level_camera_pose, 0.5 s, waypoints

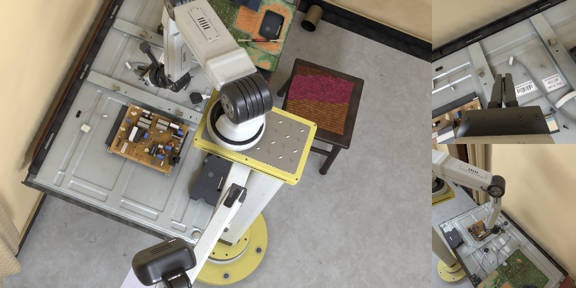R 23 1852 926, -57 69 45, 63 0 78, 5. Camera 1963, 13 93 35, 99 -14 0
R506963481443569545563500578005

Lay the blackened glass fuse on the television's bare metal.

R504969509449568552571500570005
